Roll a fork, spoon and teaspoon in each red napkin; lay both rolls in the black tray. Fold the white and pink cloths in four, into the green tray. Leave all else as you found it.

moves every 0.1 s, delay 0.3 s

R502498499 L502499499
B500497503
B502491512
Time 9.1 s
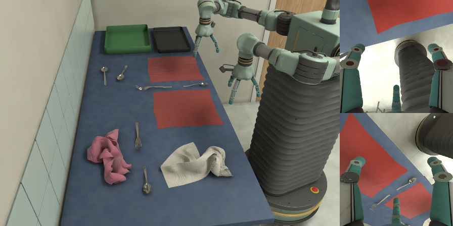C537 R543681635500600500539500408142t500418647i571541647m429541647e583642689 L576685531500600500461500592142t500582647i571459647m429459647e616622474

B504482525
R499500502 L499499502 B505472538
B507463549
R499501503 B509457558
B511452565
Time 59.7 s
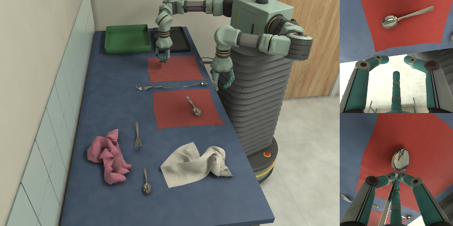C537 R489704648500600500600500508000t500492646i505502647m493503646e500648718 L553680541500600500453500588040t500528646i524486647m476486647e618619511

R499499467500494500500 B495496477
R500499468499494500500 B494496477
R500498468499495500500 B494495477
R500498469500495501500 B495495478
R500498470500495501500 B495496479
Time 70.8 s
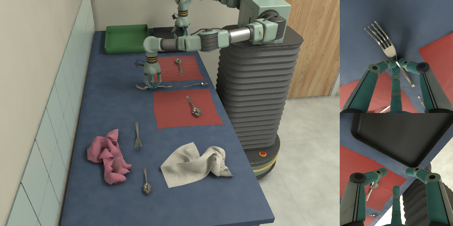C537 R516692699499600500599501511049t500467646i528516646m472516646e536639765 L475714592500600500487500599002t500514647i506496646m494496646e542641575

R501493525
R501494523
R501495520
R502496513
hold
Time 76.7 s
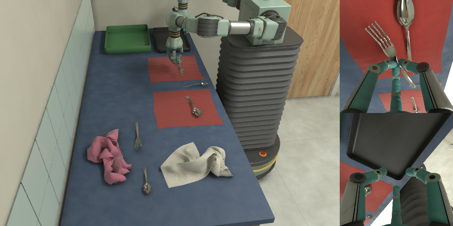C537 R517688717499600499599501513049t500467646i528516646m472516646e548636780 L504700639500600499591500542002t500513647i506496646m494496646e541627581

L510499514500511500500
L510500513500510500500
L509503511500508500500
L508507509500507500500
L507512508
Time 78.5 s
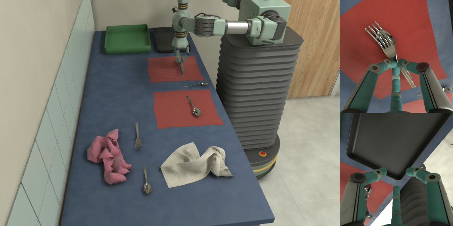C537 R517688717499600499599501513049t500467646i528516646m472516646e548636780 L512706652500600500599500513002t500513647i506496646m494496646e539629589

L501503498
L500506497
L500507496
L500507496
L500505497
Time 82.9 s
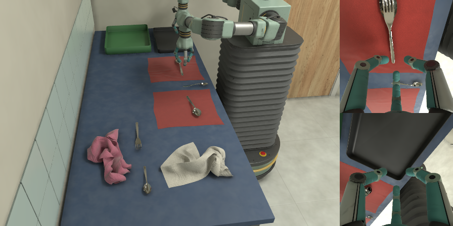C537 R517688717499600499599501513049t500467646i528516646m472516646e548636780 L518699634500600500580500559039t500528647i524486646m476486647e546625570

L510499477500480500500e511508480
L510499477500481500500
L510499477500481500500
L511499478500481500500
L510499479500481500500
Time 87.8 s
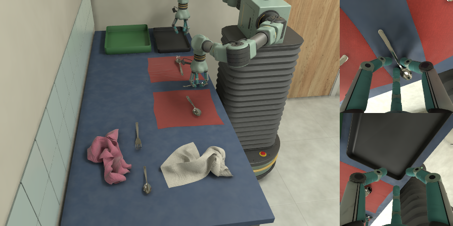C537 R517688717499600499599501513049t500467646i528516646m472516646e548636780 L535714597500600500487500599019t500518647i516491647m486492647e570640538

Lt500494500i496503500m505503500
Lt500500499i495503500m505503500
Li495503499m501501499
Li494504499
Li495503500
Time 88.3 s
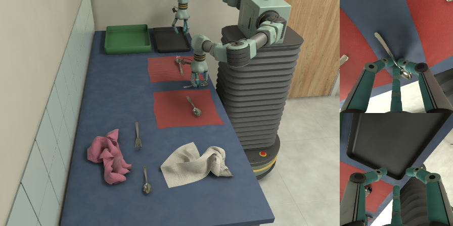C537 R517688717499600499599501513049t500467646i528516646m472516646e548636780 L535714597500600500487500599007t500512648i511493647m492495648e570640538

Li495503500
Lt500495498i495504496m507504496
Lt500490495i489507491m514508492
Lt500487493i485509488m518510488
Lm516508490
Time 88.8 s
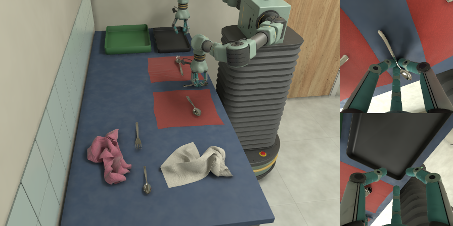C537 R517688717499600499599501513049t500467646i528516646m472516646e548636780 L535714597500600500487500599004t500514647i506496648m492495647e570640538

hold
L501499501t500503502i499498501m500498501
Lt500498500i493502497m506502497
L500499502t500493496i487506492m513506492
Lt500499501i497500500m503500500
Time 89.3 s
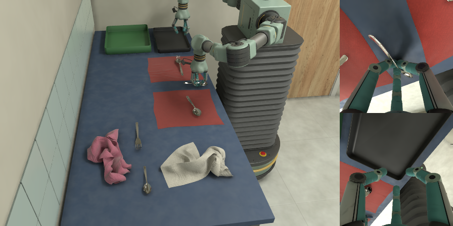C537 R517688717499600499599501513049t500467646i528516646m472516646e548636780 L535714597500600500487500599000t500509644i506499645m495499645e570640538

L500499502t500501501i499499500m501499500
Lt500497499i493502497m507502497
L501499502t500490495i486507491m514507491
Lt500487493i482509488m518509488
L501499502t500489494
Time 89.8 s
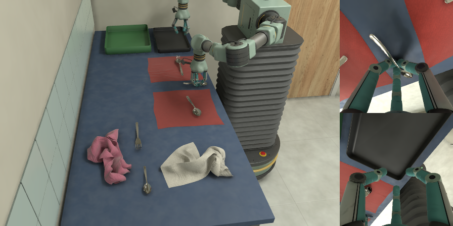C537 R517688717499600499599501513049t500467646i528516646m472516646e548636780 L535714598500600500487500599001t500511646i506497647m493497647e569640538

hold
hold
hold
hold
hold
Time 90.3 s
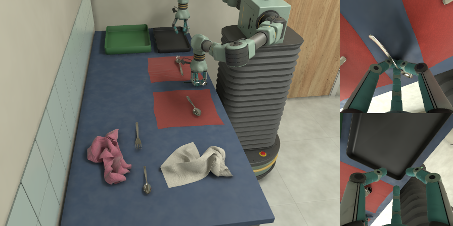C537 R517688717499600499599501513049t500467646i528516646m472516646e548636780 L535714599500600500487500599000t500508645i506498646m495498646e569640539

hold
L501495500
L501492500
L501488500
L502486500
L502484500
L502484500t500494497i487506493m512505493
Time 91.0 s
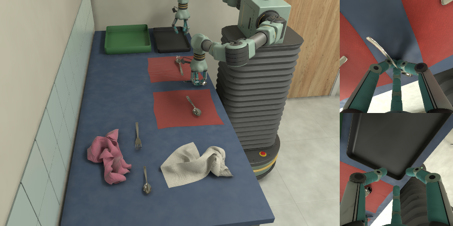C537 R517688717499600499599501513049t500467646i528516646m472516646e548636780 L535713599500600500487500599000t500508645i506498646m495498646e569640539

L501485500t500497499i492503496m508503496
L501488500
L501493500t500496498i491504495
hold
hold
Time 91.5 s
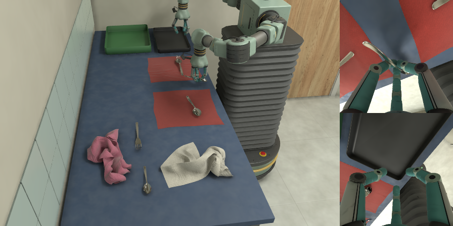C537 R517688717499600499599501513049t500467646i528516646m472516646e548636780 L535707599500600500487500599000t500509646i506498647m494498646e569636538

hold
L500502500
L500505500
L500509500
L500512499
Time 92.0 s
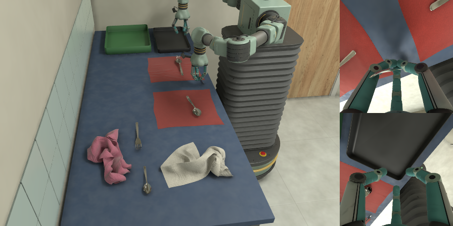C537 R517688717499600499599501513049t500467646i528516646m472516646e548636780 L535705599500600500487500599000t500509646i506498647m494498647e569635538

L500513499
L500513499
L500511500i490504495m509504495
L501509500t500495498
L501505500t500495497i490505494
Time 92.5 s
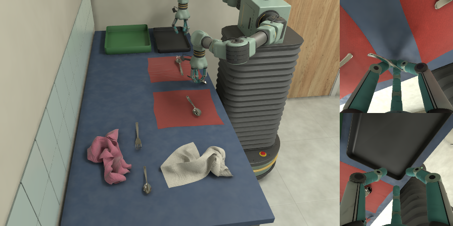C537 R517688717499600499599501513049t500467646i528516646m472516646e548636780 L534710598500600500487500599000t500509646i506498647m494498647e569638539

Lt500494497i489505494m510504494
hold
Li489505493m511505494
hold
hold
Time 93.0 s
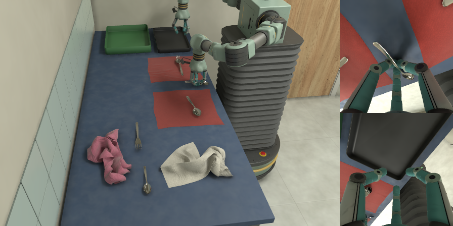C537 R517688717499600499599501513049t500467646i528516646m472516646e548636780 L534714598500600500487500599000t500509646i506498647m494498647e569640539

Lt500499498i495501496m505501496
Lt500509500i507494499m493494499
L501499500t500516501i515490500m484490500
Li516490501m484490501
hold
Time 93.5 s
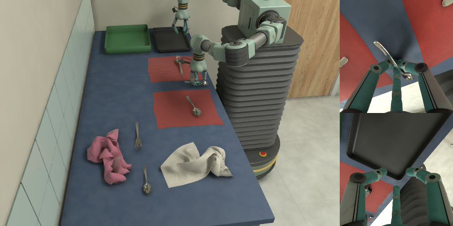C537 R517688717499600499599501513049t500467646i528516646m472516646e548636780 L534714598500600500487500599000t500509646i506498647m494498647e569640539

Lt500503500
Li502499500
hold
hold
L504498501500499500500
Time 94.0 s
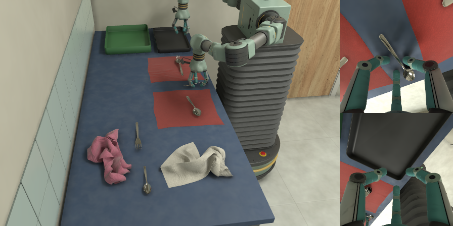C537 R517688717499600499599501513049t500467646i528516646m472516646e548636780 L534714598500600500487500599035t500526647i522487647m478487647e569640539

L506497503500497500500
L508496504500496500500
L508496504500496500500
hold
hold
hold
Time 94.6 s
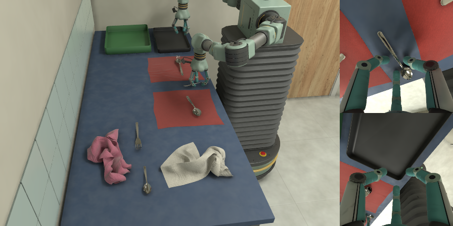C537 R517688717499600499599501513049t500467646i528516646m472516646e548636780 L536713599500600500483500599036t500526646i523487647m477487647e569640539

Lt500496500i496502500m504502500
Lt500495500
L501500500t500495500i496502500m505502500
Lt500495500i495503500m505503500
Lt500495500m505503500
Lt500495500i495503500m505503500
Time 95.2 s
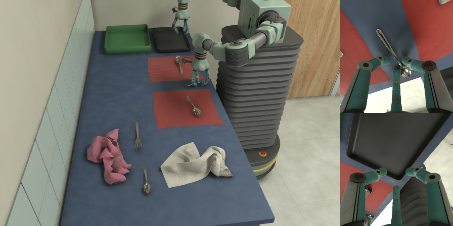C537 R517688717499600499599501513049t500467646i528516646m472516646e548636780 L537713600500600500482500598029t500522646i520489647m480489647e569640539

Lt500495500i495503500m505503500
Lt500495500i495503500m505503500
Lt500495500i495503500m505503500
Lt500501500i495503500m505503500
Li494504499m505503499
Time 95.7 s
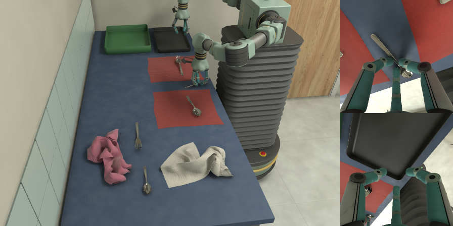C537 R517688717499600499599501513049t500467646i528516646m472516646e548636780 L537713600500600500482500598014t500515647i513492647m487492647e569641539

Li494505499m505503500
Lt500497499i498502498m502501499
Lt500493497i494504495m506503496
Lt500489495i489507492m511506492
Lt500488494i486508491m513508491
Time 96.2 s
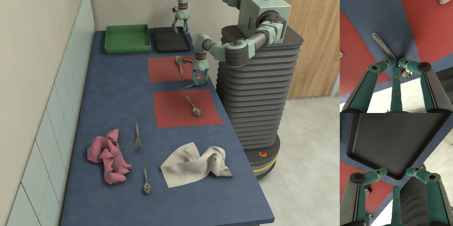C537 R517688717499600499599501513049t500467646i528516646m472516646e548636780 L537713600500600500482500598005t500516647i507495648m493496647e569640539

Lt500489495i487508492m512507492
hold
L501499501
hold
L501499501
L501499501
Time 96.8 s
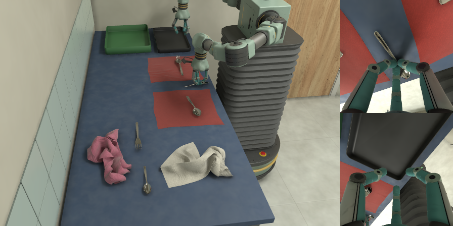C537 R517688717499600499599501513049t500467646i528516646m472516646e548636780 L537713600500600500482500598001t500512646i506496646m495497646e569640539

hold
L501499501
L501499501
L501499502
hold
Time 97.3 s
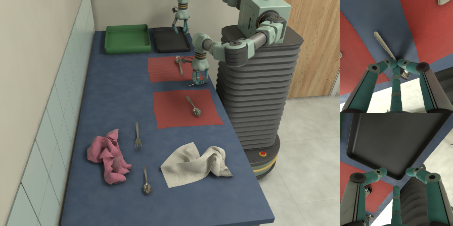C537 R517688717499600499599501513049t500467646i528516646m472516646e548636780 L537713600500600500482500598001t500512646i506496646m495497646e568640539

hold
hold
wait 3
L501495500
L501491500
L501485500t500491496i489507493m511506493
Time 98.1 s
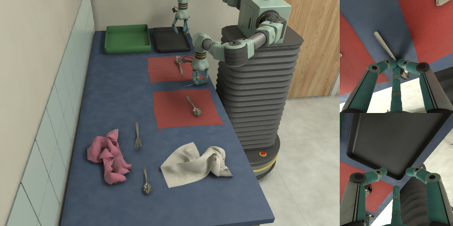C537 R517688717499600499599501513049t500467646i528516646m472516646e548636780 L537713601500600500482500598001t500512646i506496646m495497646e568640540

L501483500t500496498i490505494m510503495
L501482500t500495498m510504494
L502485500t500499502i497500501m502499501
Lm502499501
L501496500t500497501
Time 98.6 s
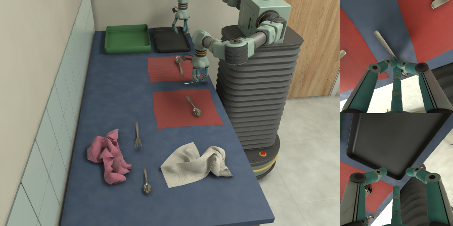C537 R517688717499600499599501513049t500467646i528516646m472516646e548636780 L537709601500600500482500598000t500508645i506498645m495499645e568638539

Lt500498499
Lt500494497i491505495m509504495
Lt500490494i486508491m515508491
Lt500488494i484509490m516509490
Lt500494497i491505495m509504495
L504499496500501500500t500499498i496503496m504502496
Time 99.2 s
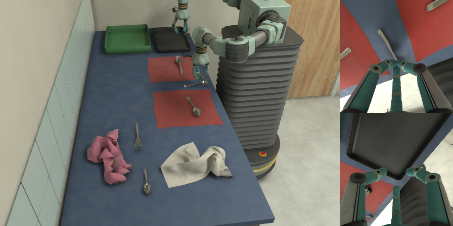C537 R517688717499600499599501513049t500467646i528516646m472516646e548636780 L537705601500600500482500598000t500508646i505497647m494497647e568636539

L507500490t500509500i507496499m493496499
L507501489500501500500t500518500i517491499m484490499
Lt500518500i518490500m482489500
L502502498t500512500
L501502500m494496500
L500503500i502498500
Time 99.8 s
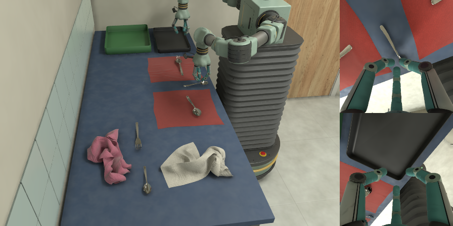C537 R517688717499600499599501513049t500467646i528516646m472516646e548636780 L538706598500600500483500599027t500523646i518490646m482490646e571636537

L500504500
L501505500
L501506500
L501507500
L501508500
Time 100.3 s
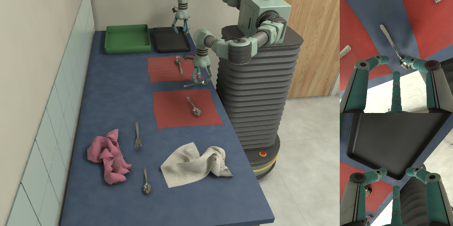C537 R517688717499600499599501513049t500467646i528516646m472516646e548636780 L538708598500600500483500599040t500528646i524486646m476486646e571637537

L501508500
L501507500
L501506500
L501505500
L501504500
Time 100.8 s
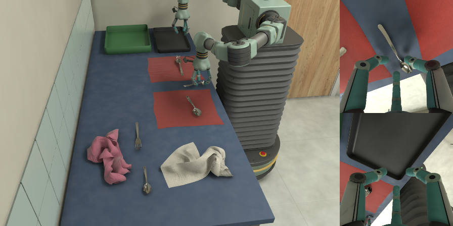C537 R517688717499600499599501513049t500467646i528516646m472516646e548636780 L538711598500600500483500599040t500528646i524486646m476486646e571639537

L502503500
hold
hold
L501499500
hold
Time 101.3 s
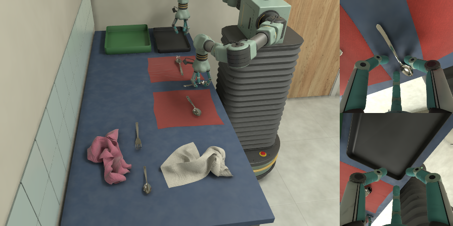C537 R517688717499600499599501513049t500467646i528516646m472516646e548636780 L538714598500600500483500599040t500528646i524486646m476486646e570641537

hold
Lt500496500i496502500m503502500
hold
Lt500496500i496502500m503502500
Lt500496500i496503500m503502500
Lt500496500i496503500m503502500
Lt500496500i496503500m503502500
Lt500496500i496502500m504502500
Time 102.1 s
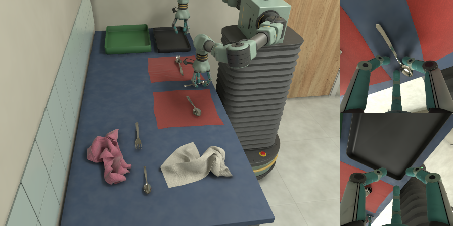C537 R517688717499600499599501513049t500467646i528516646m472516646e548636780 L538714598500600500483500599031t500523646i520488646m479488646e570641537

Lt500496500i496502500
Lt500496500i496502500m504502500
Lt500495500i496502500m504502500
Lt500495500i496502500
Lt500495500i496503500m504502500
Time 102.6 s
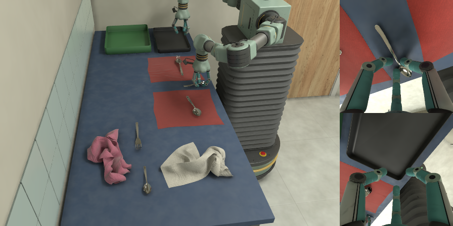C537 R517688717499600499599501513049t500467646i528516646m472516646e548636780 L538714598500600500483500599020t500518646i514492647m483490646e570641537

Lt500495500i496503500m504502500
Lt500495500i495503500m504503500
Lt500500499i495503500m499500500
Lt500499499i498501499m501501499
Lt500494497i494504495m507504496
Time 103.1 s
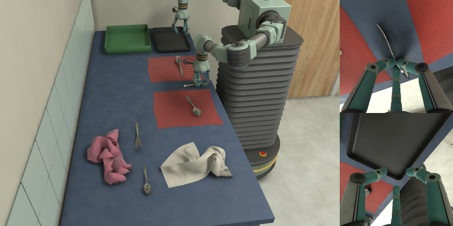C537 R517688717499600499599501513049t500467646i528516646m472516646e548636780 L538714598500600500483500599007t500511647i509495647m488493647e570641537

Lt500488495i489507492m513508493
Lt500487493i486509490m515509491
hold
Lt500491495i488506492m511506493
L501499501t500495497i492504495m507503496
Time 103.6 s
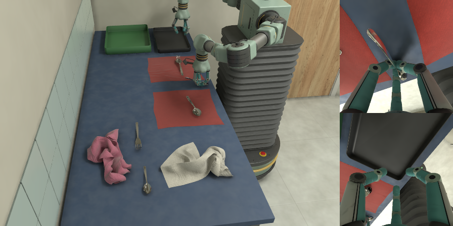C537 R517688717499600499599501513049t500467646i528516646m472516646e548636780 L538714598500600500483500599000t500506645i504498644m493497644e570641537

Lt500497499i495502498m503501499
L501499502t500498502i499501502m500500503
L501499502t500497501m501500502
L501499502m503501501
L500500502i497503498m503501498
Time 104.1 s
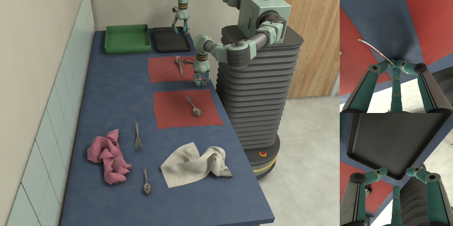C537 R517688717499600499599501513049t500467646i528516646m472516646e548636780 L538714598500600500483500599000t500508646i506497646m492496645e570641538

L500500502t500491496i490507494m509505495
L500500502t500486492i484510489m515509490
L501500502t500485491i482512487m517510488
hold
hold
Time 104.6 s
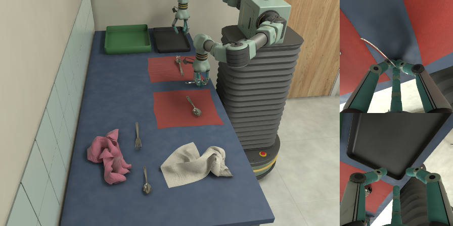C537 R517688717499600499599501513049t500467646i528516646m472516646e548636780 L538714599500600500483500599000t500506647i505496647m493496647e569641538

hold
hold
L501496500
L501492500
L501486500
L501483500t500489494i487509491m512507493
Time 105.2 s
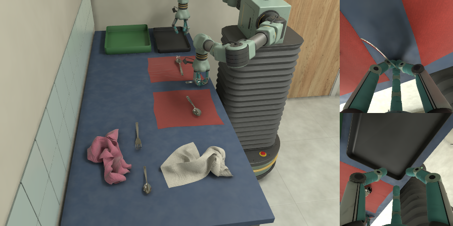C537 R517688717499600499599501513049t500467646i528516646m472516646e548636780 L538714600500600500483500599000t500505647i505496647m494496646e569641538

L501481500t500493497i491506495m507504496
L501482500
L501484500t500492496
L500487500i491507494
hold
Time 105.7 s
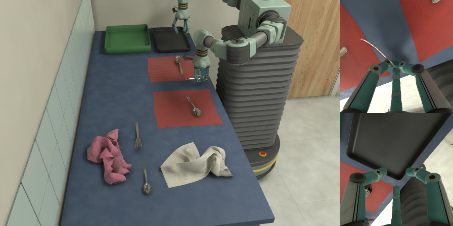C537 R517688717499600499599501513049t500467646i528516646m472516646e548636780 L538708600500600500483500599000t500506647i505496647m493496647e569638538

L501496500
hold
hold
L500498502501499500500
L499497505501497500500
L498496507500495500500
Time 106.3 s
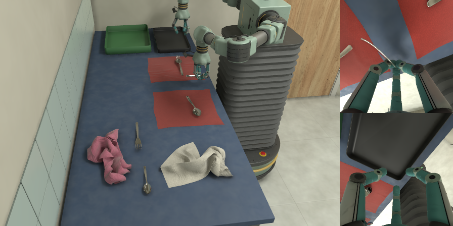C537 R517688717499600499599501513049t500467646i528516646m472516646e548636780 L538704600500600500483500599000t500506647i505496647m493496647e570635538

L497495508500495501500
L497495509500494501500
L497495509500494500500
L496496510500492500500
L496496512500492500500
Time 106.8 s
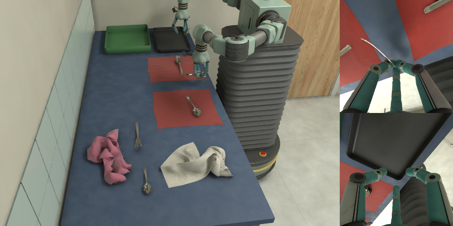C537 R517688717499600499599501513049t500467646i528516646m472516646e548636780 L537703603500600500478500597000t500506647i505496647m493496647e568635540

L495497513500491500500
L494498514500490500500
L494498515500488500500
L494499517500487500500
L493499519500486500500
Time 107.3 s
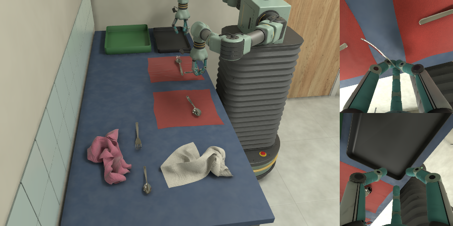C537 R517688717499600499599501513049t500467646i528516646m472516646e548636780 L534702608500600500465500594000t500506647i505496647m493496647e564635543

L492499520500485500500
L491498521500484501500
L491498522500484501500
L491499523500483501500
L490499523501482500500
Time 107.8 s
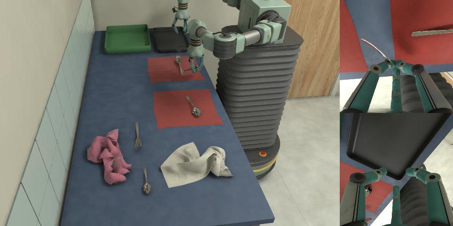C537 R517688717499600499599501513049t500467646i528516646m472516646e548636780 L531702616500600500446500584000t500506647i505496647m493496647e557637550

L490499523501482500500
L490498524500482500500
L490499524500482500500
L490499524500482501500
L490499523500482501500
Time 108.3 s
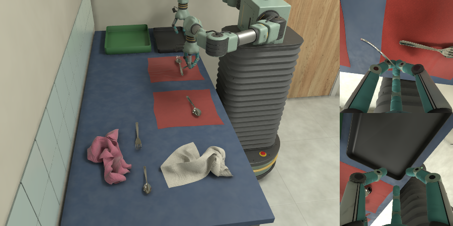C537 R517688717499600499599501513049t500467646i528516646m472516646e548636780 L526701627500600500424500566000t500506647i505496647m493496647e550639560

L491498522500483500500
L491498521501484500500
L491499520501484500500
L492499519500485501500
L493499518500486501500
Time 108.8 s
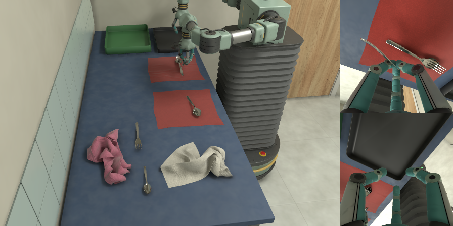C537 R517688717499600499599501513049t500467646i528516646m472516646e548636780 L520701638500600500409500542000t500506647i505496647m493496647e544641571

L494498516500488500500
L494499514500489500500
L495499513500490500500
L496499512500491501500
L496500510501492500500
